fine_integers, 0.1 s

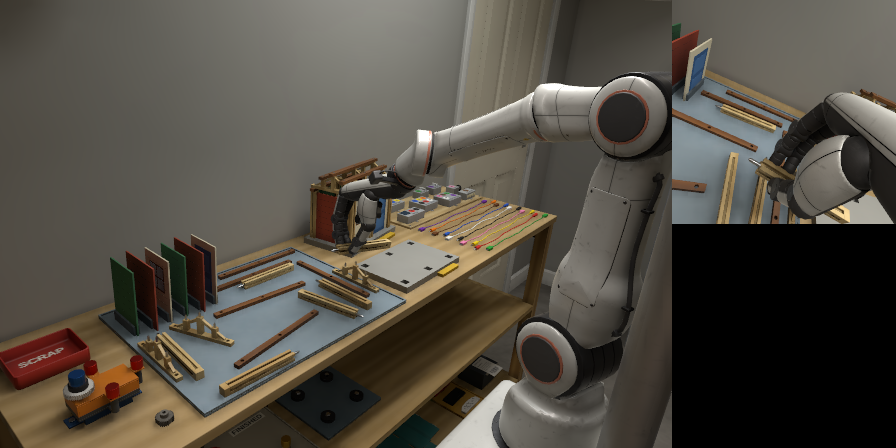R 573 -80 159, 13 12 -98, 98 -18 11, 12, tips 21 50 176, 33 84 178, 9 84 177, -14 60 80, -31 60 72. Base. Camera -113 726 616, 62 -69 -36, -73 -68 4
57285,-7980,15896,-23903,-20028,-2872,1213,2115,5044,17594,3331,8364,17805,948,8410,17744,-1406,6010,7988,-3130,5970,7244,0,0,0

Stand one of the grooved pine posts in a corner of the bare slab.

57209,-11250,16411,-24560,-18913,-4667,0,2426,7602,16647,3180,7108,17293,823,7218,17187,-1424,6045,7979,-3079,5968,7231,-5,19,-4
